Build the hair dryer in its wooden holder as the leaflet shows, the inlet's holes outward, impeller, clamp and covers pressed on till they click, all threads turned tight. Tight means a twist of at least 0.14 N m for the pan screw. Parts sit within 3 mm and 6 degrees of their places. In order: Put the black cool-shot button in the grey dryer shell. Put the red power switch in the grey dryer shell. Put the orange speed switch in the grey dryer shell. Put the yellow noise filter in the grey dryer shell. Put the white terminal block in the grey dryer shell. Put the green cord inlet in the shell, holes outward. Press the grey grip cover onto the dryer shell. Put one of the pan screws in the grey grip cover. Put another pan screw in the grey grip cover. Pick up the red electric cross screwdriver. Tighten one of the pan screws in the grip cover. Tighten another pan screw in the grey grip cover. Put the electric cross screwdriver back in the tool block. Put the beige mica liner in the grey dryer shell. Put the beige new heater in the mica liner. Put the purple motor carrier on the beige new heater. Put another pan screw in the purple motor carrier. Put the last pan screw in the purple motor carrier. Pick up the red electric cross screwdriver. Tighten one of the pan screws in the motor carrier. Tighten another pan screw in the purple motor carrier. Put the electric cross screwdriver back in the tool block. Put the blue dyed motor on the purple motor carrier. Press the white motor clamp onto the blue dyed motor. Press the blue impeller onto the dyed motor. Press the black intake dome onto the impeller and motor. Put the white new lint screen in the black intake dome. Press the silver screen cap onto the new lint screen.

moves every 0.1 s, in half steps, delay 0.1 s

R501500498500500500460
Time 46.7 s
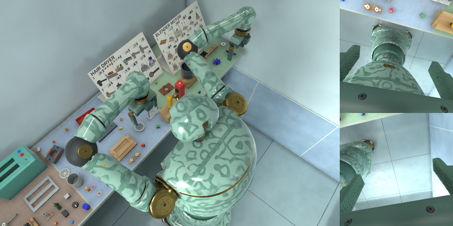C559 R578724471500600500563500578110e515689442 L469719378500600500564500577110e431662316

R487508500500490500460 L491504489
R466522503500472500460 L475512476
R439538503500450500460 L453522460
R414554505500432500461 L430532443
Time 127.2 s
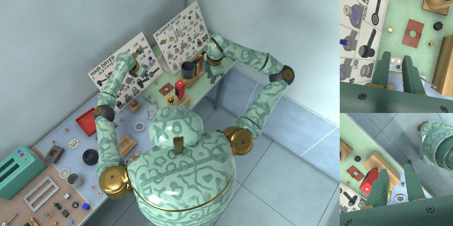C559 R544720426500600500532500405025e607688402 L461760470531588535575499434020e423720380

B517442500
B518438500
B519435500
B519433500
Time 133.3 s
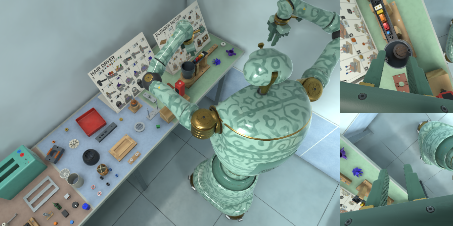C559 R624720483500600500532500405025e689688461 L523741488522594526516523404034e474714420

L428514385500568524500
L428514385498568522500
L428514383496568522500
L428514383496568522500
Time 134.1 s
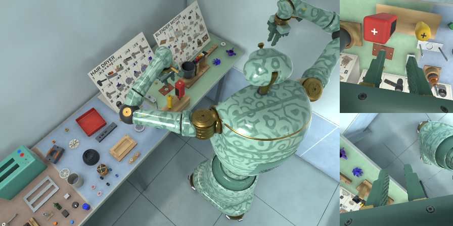C559 R624720483500600500532500405025e689688461 L492746439509599511422513438034e452717379

L429520387492568513500
L436538398490562511500
L447560412490552509500
L465580440493534505500
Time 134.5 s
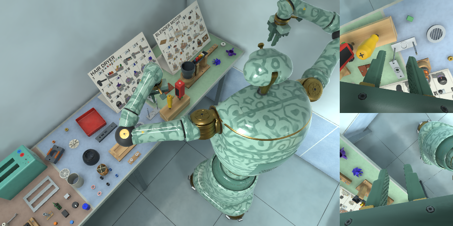C559 R624720483500600500532500405025e689688461 L478752417502600503402503480034e451715353

L479592466495518503500
L490598486
L497600495
L500600498
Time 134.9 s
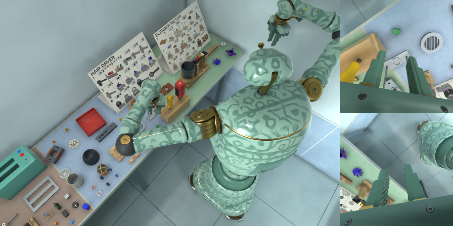C559 R624720483500600500532500405025e689688461 L474773411500600500400500492034e453712341

L500598500
L500584500
L500564500
L500536500
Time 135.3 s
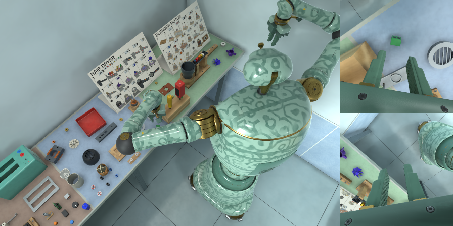C559 R624720483500600500532500405025e689688461 L474792411501600500400501492034e453716344

hold
hold
hold
L503514494
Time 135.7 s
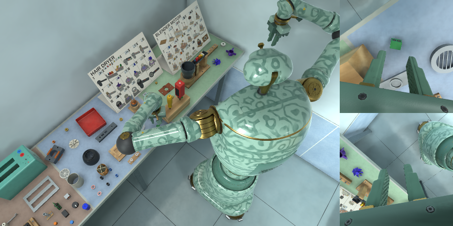C559 R624720483500600500532500405025e689688461 L474795411501600500400501492034e452718345

L506528489500496502500
L506532487
L504530490502496500500
L503530494
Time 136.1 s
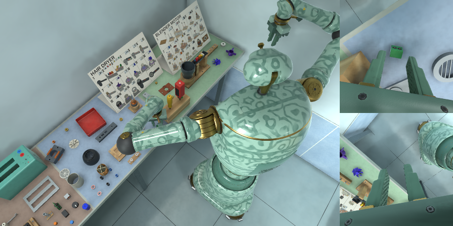C559 R624720483500600500532500405025e689688461 L475801409500600500400500490034e452719345

L503526496
L500514498
hold
hold
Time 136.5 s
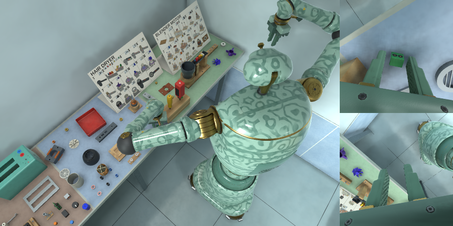C559 R624720483500600500532500405025e689688461 L475805408500600501401500489034e452720346

L500498500500500502482
hold
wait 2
L502498498
L502482500500500500496
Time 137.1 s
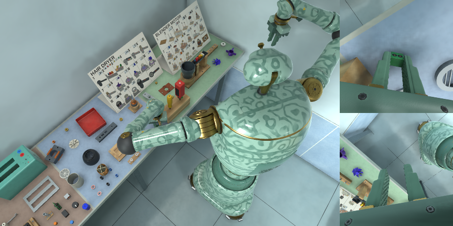C559 R624720483500600500532500405025e689688461 L475805408499600501401499489019e452720346

L500462500
L500432500
L500406500500500498500
L500388500
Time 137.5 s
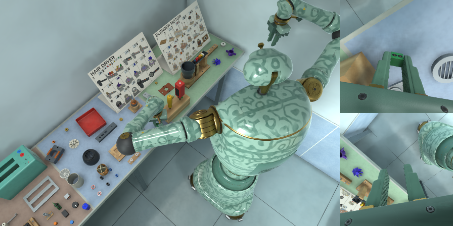C559 R624720483500600500532500405025e689688461 L475797408499600501401499489019e453717344

L502380500
L502378498
L502378502498498500500
L506380515498486500500
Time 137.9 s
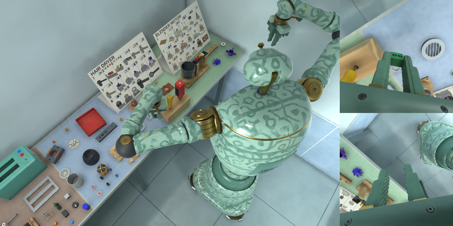C559 R624720483500600500532500405025e689688461 L475772408499600501401499489019e454710338

L511388532498472500500
L519422558498448500500e475546601
L525460581500428500500e482542625
L529488594500418500500e491518620
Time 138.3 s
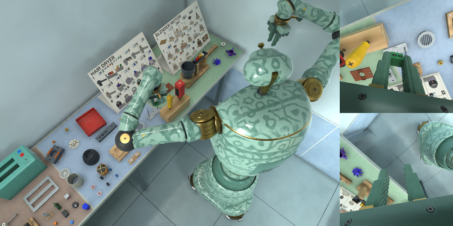C559 R624720483500600500532500405025e689688461 L477750415500600500405500467019e451715350

L529504594500416500500e501502608
L530508592502414502500
L530508592502414502500
L530510592502414500500
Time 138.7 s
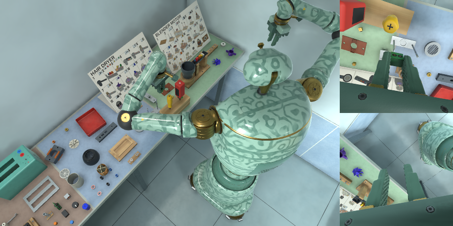C559 R624720483500600500532500405025e689688461 L483749435500600499442499419019e451717374

L531510594502414500500
L532510592502416500500
L530510592502416500500
L530510592504414501500
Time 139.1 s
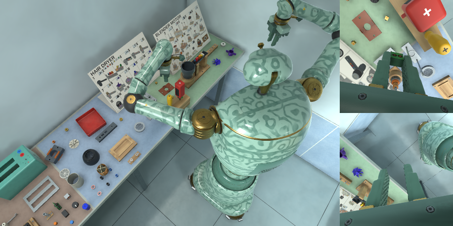C559 R624720483500600500532500405025e689688461 L490751455500600498501498400019e456714394

L530510592504416501500
L527510583502422500500
L523510573502432500500e543502560
L518508562502444500500e540508551
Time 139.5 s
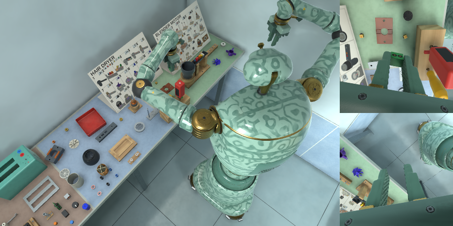C559 R624720483500600500532500405025e689688461 L496754474500600499558499418019e465711410

L516510551502452500500
L515512547502456500500
L515516543502458500500
L512524536502466500500
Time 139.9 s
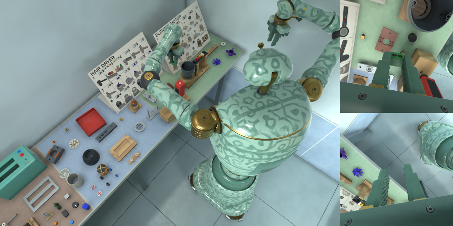C559 R624720483500600500532500405025e689688461 L500756486500600499584499446019e473711419

L508530528502474500500
L504520515502486500500
hold
hold
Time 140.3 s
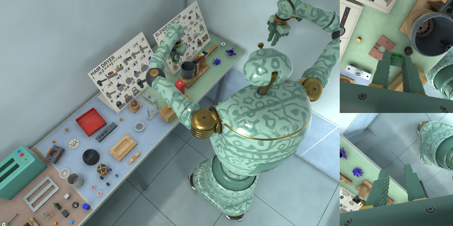C559 R624720483500600500532500405025e689688461 L502761492500600499593500463019e478713424

L500500498
hold
hold
B501500496
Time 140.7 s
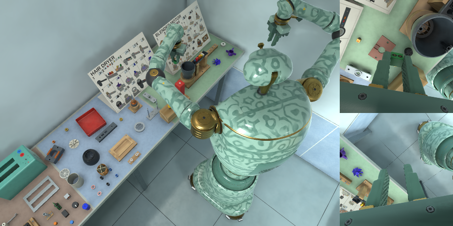C559 R624720483500600500532500405025e689688461 L502761492500600500593500463019e478713424

B505501486
B510502472
B514502458
B518502448
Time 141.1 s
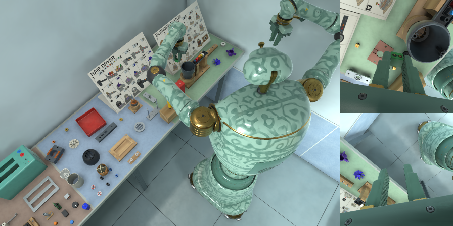C559 R628720483500600500528500404025e692688458 L506761497500600500591500459019e479713430

B520503442
B521503439
B520503442
B517503448
